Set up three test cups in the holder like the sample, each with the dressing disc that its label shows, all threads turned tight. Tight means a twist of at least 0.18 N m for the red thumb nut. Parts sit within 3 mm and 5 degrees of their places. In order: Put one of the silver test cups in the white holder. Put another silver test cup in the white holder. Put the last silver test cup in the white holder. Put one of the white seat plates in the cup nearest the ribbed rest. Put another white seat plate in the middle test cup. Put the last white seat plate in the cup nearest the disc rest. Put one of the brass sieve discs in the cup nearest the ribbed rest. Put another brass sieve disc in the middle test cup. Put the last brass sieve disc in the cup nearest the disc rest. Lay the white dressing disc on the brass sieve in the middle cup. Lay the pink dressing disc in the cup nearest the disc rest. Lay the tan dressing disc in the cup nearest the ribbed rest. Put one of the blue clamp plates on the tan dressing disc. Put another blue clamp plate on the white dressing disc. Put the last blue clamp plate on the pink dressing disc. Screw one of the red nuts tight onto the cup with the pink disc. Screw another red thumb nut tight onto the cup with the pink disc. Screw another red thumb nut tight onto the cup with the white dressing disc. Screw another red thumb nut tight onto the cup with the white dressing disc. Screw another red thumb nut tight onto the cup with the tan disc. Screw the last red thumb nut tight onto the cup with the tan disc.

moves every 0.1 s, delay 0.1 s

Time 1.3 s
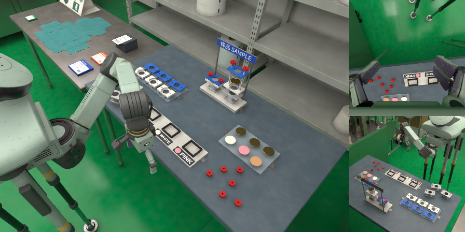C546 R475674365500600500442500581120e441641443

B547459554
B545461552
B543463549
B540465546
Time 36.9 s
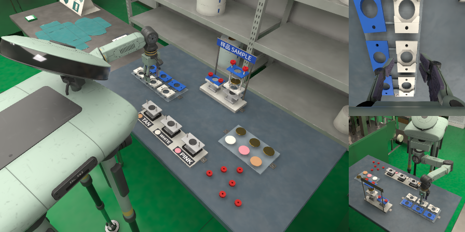C546 R467712521500600500426500433062e394667472

R500515500
R500510500
R500505500
hold
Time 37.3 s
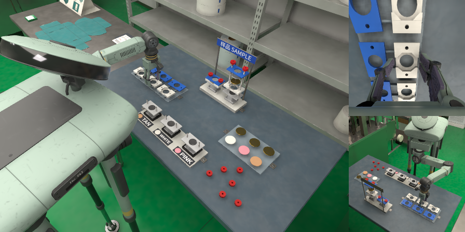C546 R467718521500600500426500433062e393670472

hold
R500499500500500500485
hold
hold
hold
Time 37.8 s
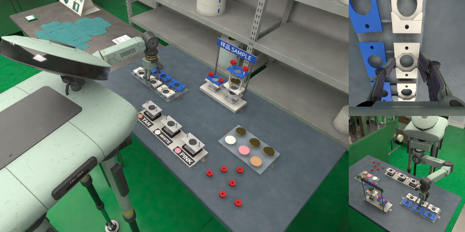C546 R467718521500600500426500433057e393670472

hold
hold
R500500500500500500493
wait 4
R500493500
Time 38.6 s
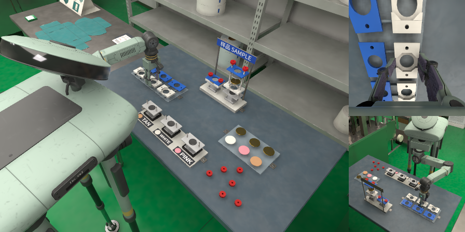C546 R467718521500600500426500433053e393670472

R500485497
R501476486
R501470473
R502469461
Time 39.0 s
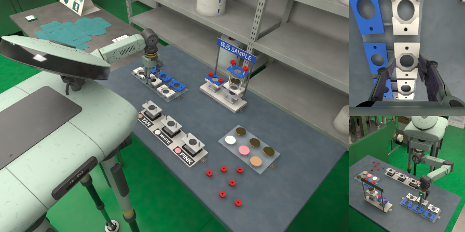C546 R467712519500600500426500433053e393667471

R502473454
R502478449
R502482448
R502485447
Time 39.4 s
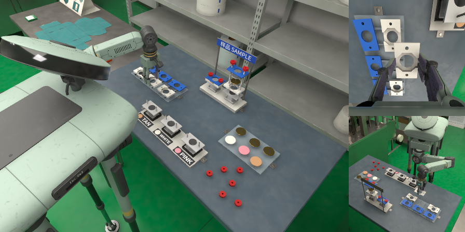C546 R468700500500600501426500433053e388660465

R502487445
R502491444
R503495446
R502500453e495491490
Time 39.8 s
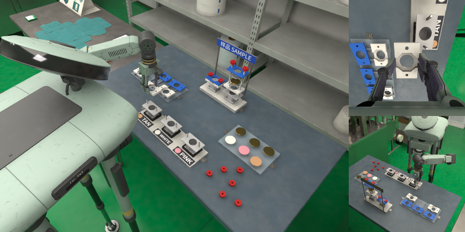C546 R469695477500600501426500433053e383656459

R502505461
R501509475
R501510489
R500507497
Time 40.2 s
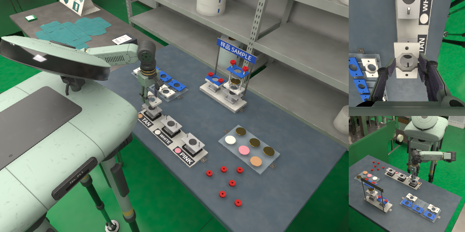C546 R470696460499600501426500433053e382653456

hold
hold
hold
R500501500
R500503500
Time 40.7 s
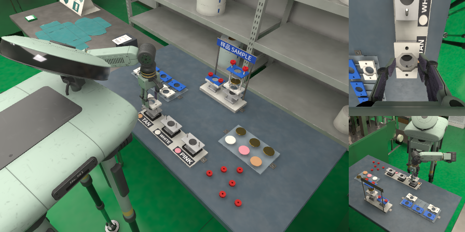C546 R470698460500600500426500433053e381654457

R500505500
R500506500
R500506500
R500505500
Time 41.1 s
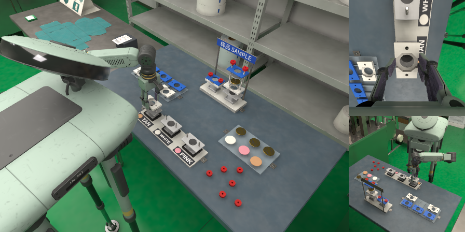C546 R470700460500600500426500433053e381655457

R500505500
R500505500
R500505500
R500505500
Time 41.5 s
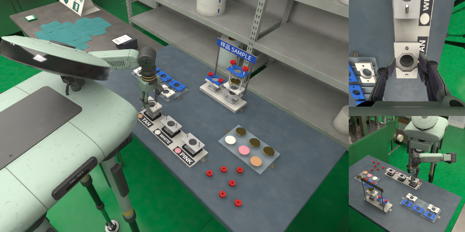C546 R470703460500600500426500433053e381656457

R500505500
R500505500
R500505500
R500505500
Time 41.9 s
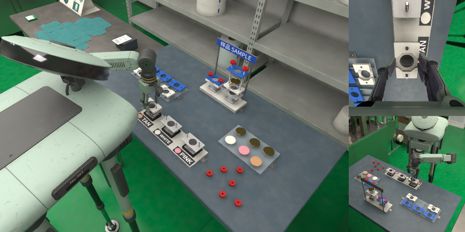C546 R470705460500600500426500433053e381657457

R500505500
R500504500
hold
hold
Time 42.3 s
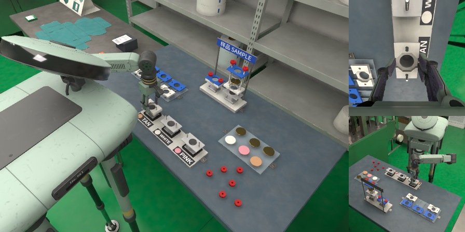C546 R470707460500600500426500433053e381657458

R500500500500500500510
hold
hold
hold
hold
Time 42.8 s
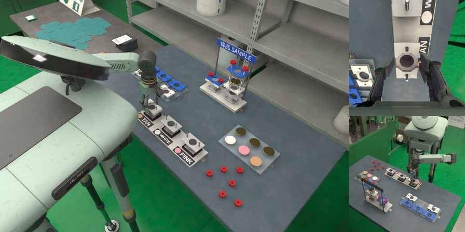C546 R470707460500600500426500433064e381657458

hold
R500493501
R499485503
R497476513
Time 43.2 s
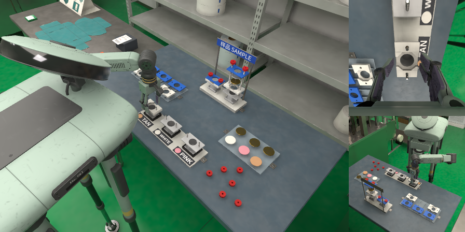C546 R470705460500600500426500433064e381657458

R494471525
R490475538
R488483546e499501500
R486492552
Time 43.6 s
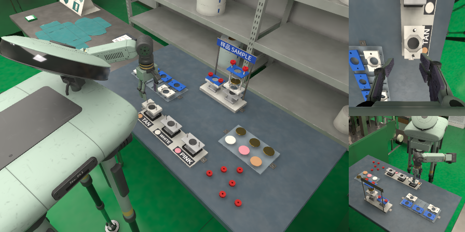C546 R467694472500600499426500433064e381656457

R486497554
R486503554
R486506553
R487509553e506506508
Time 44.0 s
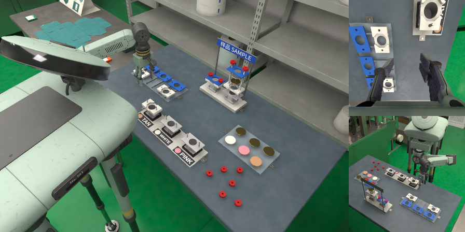C546 R461693495500600499426499433064e382659460

R487511552e508494504
R486513553e510495506
R487514552e512503511
R487517552
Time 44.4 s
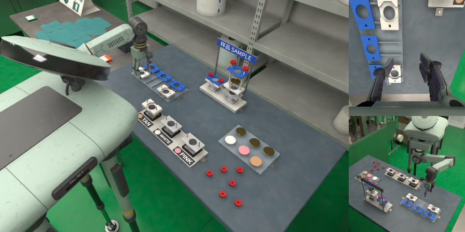C546 R455698517500600499426499433064e386659463

R488519551
R490519543
R491519535
R495516522
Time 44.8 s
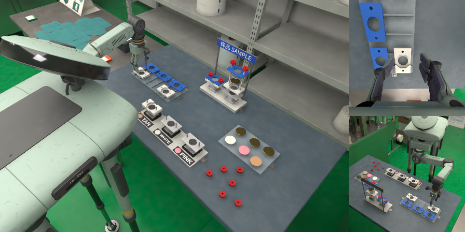C546 R450705537500600499426499433064e392664470

R497512513
R500507506
hold
R500500500
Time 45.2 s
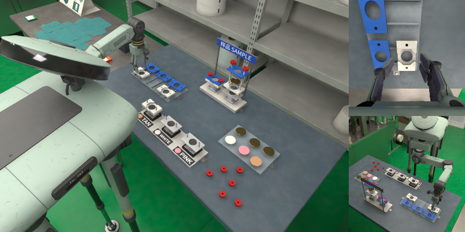C546 R449709542500600500426499433064e395666472

hold
hold
hold
R500505500
R500510500
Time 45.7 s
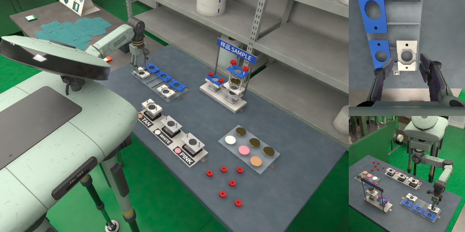C546 R449709542500600500426500433064e394666472

R500516499
R501517499
R501515500
R500510500
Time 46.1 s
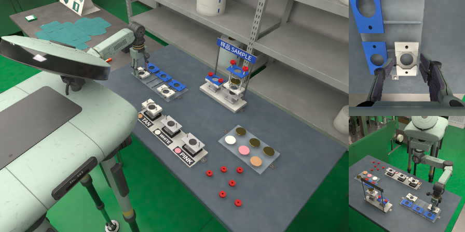C546 R449716541500600500426500433064e393669472

R500505500
hold
hold
R500500500500500500484
hold
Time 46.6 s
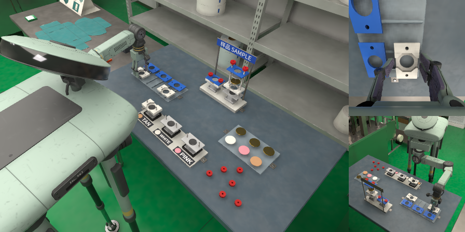C546 R449718541500600500426500433064e393670472

hold
hold
hold
hold
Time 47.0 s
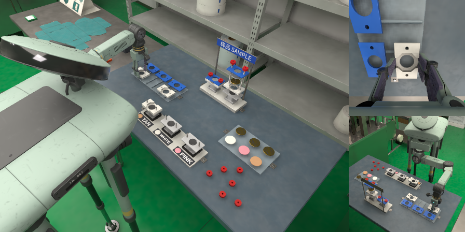C546 R449718541500600500426500433054e393670472

R500500500500500499492
hold
R500500500500500500500
hold
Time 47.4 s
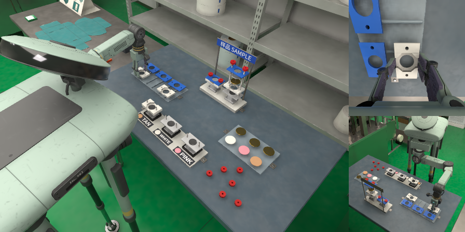C546 R449718541500600500426500433053e393671472

hold
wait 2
R500494500
R501486497
R506478487
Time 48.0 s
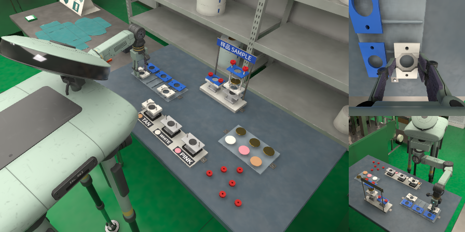C546 R449717541500600500426500433053e393670472

R510473475
R515473464
R517476457
R519481454
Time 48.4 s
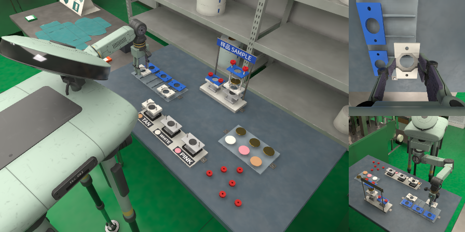C546 R453707532500600501426500433053e391664469

R520483452
R520486452
R521487450
R520489451
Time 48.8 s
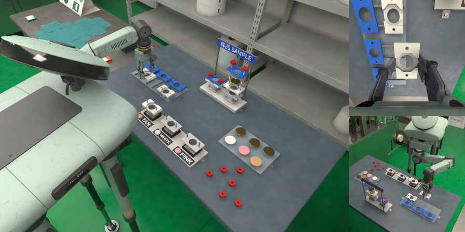C546 R461699512500600501426500433053e387659464

R520490451
R521492451
R521492451
R521493450e506484495
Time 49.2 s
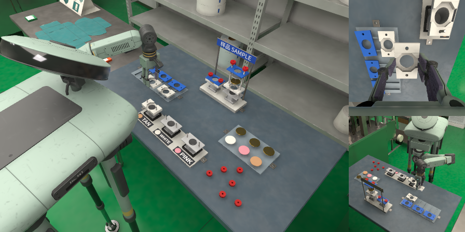C546 R470695491500600501426500433053e387654461

R521494450e509486498
R522495448e513498509
R522496449e517499512
R521498450e521500514
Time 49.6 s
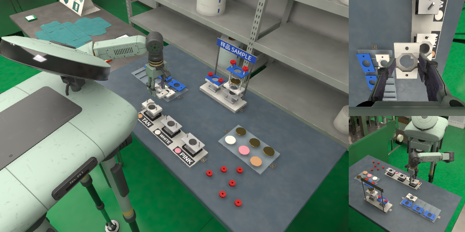C546 R479692470500600501426500433053e391649462

R521500450e525500516
R522502450e531502519
R520504453e534500517
R517508459e532501515
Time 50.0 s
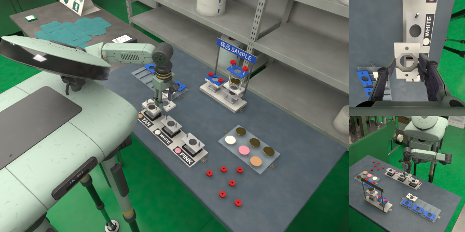C546 R487692448500600501426500433053e401649468

R514511467e530506515
R509513480e521509512
R504512491e510507507
R501507497
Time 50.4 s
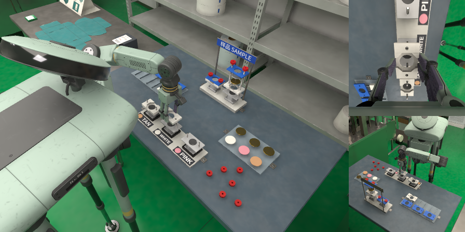C546 R493696434500600500426500433053e413650474

hold
hold
hold
R500501500
R500503500
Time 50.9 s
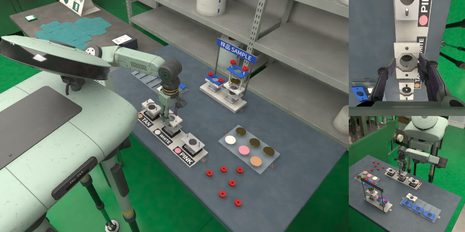C546 R494698434500600500426500433053e414651474

R500504500
R500505500
R500505500
R500505500
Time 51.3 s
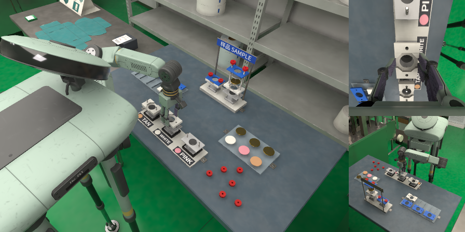C546 R494700434500600500426500433053e414652475

R500505500
R500505500
R500505500
R500506500
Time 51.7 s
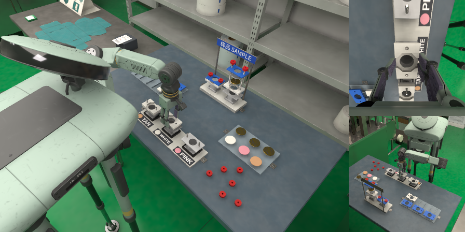C546 R494702434500600500426500433053e414652475

R500506500
R500505500
R500504500
R500505500
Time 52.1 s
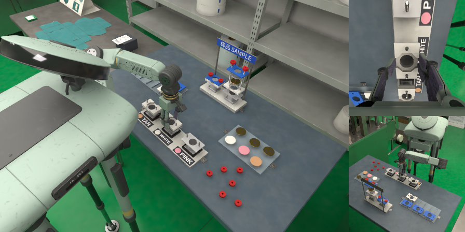C546 R494705434500600500426500433053e414653475

R500505500
R500503500
R500502500
hold
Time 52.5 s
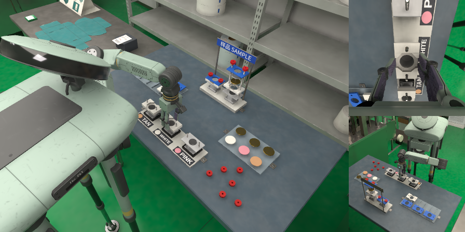C546 R494707434500600500426500433053e414654476

R500500500500500500510
hold
hold
hold
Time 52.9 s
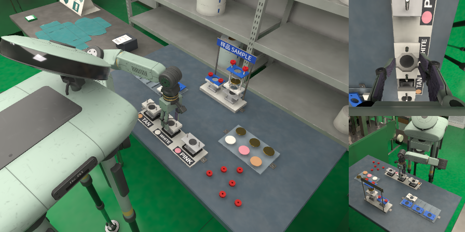C546 R494707434500600500426500433063e414654476

hold
hold
R500494501
R500487504
R499479514500500500503
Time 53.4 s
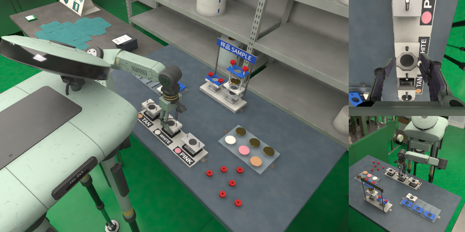C546 R494705434500600500426500433064e414654476

R497475526
R495479538
R494485547
R494491552
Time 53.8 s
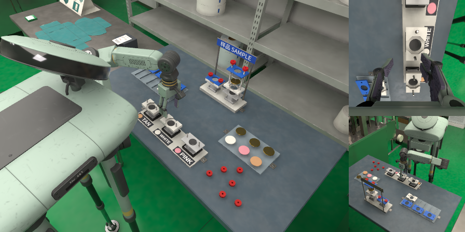C546 R492696447500600499426500433066e409655475

R494496552
R494501553e487503495
R494505553e487495492
R494508552e491500496
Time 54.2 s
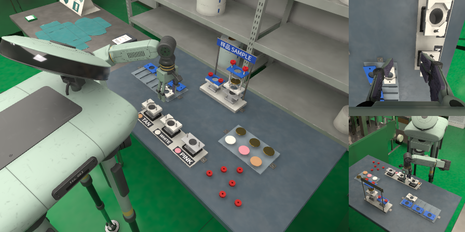C546 R489695469500600499426499433066e404660474

R494511552
R494515551
R495519546e498500499
R496522538e498497498
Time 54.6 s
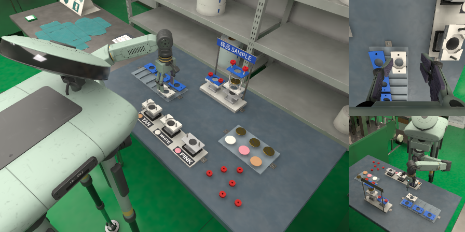C546 R487700490500600499426499433066e401662474

R497522528e498503500
R499520516
R500514507
R500507502
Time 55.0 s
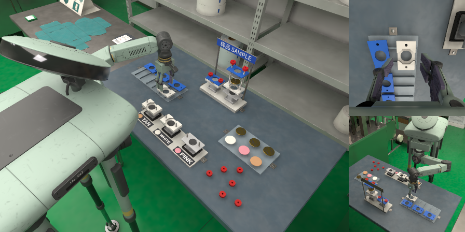C546 R486708501500600499426499433066e401663474

hold
hold
hold
R501504500
R501510500
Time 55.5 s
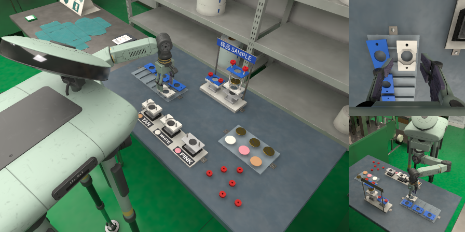C546 R486709501500600500426500433066e401664474

R500516499
R500518499
R500514500
R500510500
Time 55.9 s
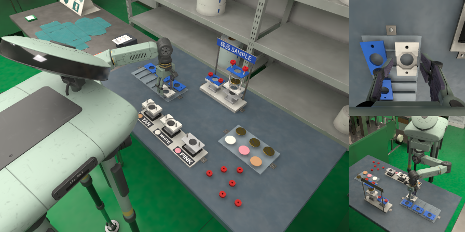C546 R486716501500600500426500433066e400667475

R500505500
hold
hold
R500500500500500500481
hold
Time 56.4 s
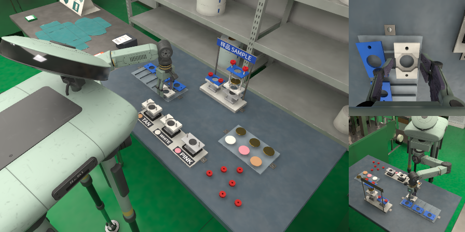C546 R486718501500600500426500433066e400668475

hold
hold
hold
hold
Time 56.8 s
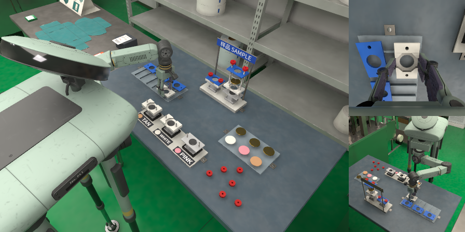C546 R486718501500600500426500433054e400668475

R500500500500500500492
hold
hold
hold
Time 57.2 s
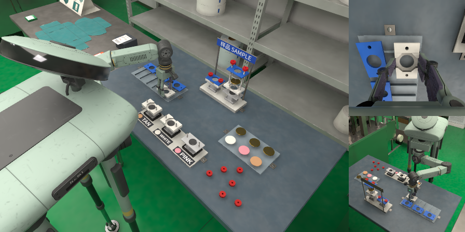C546 R486718501500600500426500433053e400668475

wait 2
R501493499
R502486496
R505477485
R509473472
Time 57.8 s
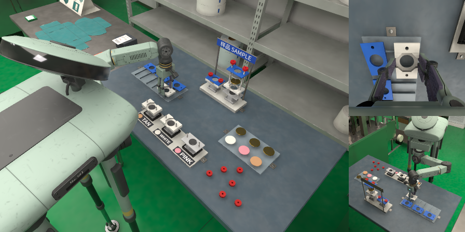C546 R486714499500600500426500433053e400667475

R514473460
R516477453
R517480450
R516483450
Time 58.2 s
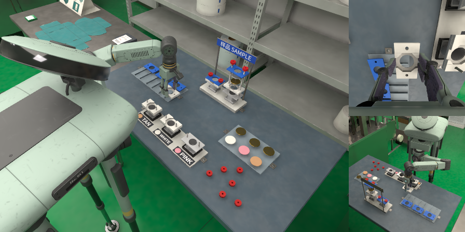C546 R492703482500600501426500433053e403659474

R517485448
R518487448
R518488448e525489504
R517490449e529496507
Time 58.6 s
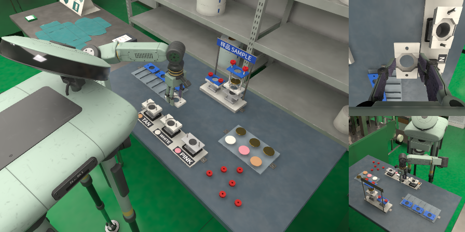C546 R500697460499600501426500433053e410651473

R518491447e536501510
R518492448e541499508
R518494448e545499507
R518496447e548497503
